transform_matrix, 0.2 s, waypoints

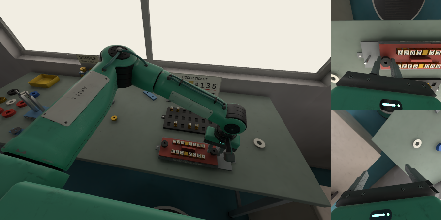R 428 -548 231, 0 -1 -100, 58 81 -1, 110. L 417 -145 53, 0 0 -100, 20 98 0, 27. Base. Camera 133 11 561, 69 12 -72, 17 -99 0
right matrix: -0.812 0.583 -0.005 0.428 0.583 0.812 -0.005 -0.548 0.001 -0.007 -1.000 0.231; gripper: 0.110
left matrix: -0.980 0.198 0.000 0.417 0.198 0.980 0.001 -0.145 0.000 0.001 -1.000 0.053; gripper: 0.027
base: 0.000 0.000 0.000

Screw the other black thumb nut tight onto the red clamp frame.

right matrix: -0.812 0.583 -0.005 0.429 0.583 0.812 -0.005 -0.548 0.001 -0.007 -1.000 0.231
left matrix: -0.794 0.608 -0.001 0.417 0.608 0.794 0.002 -0.146 0.002 0.001 -1.000 0.053; gripper: 0.024
base: 0.001 -0.001 0.000
